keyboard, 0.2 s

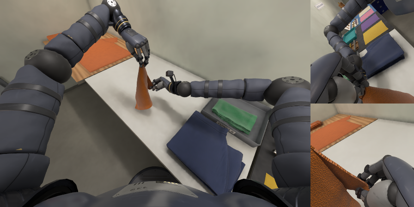R -24 433 467, -83 56 6, 7 0 100, 0, tips 16 46 121, 24 58 125, 4 55 124, -12 53 122, -28 54 109. L -68 256 430, 19 97 -16, -74 24 62, 0, tips 8 -49 120, 19 -53 125, 2 -60 127, -12 -49 122, -27 -51 109. Base. Head 0 52. Camera 564, 0 78 62, 100 0 0

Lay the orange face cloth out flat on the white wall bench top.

R> d7 r3 q1 l1 L> a1
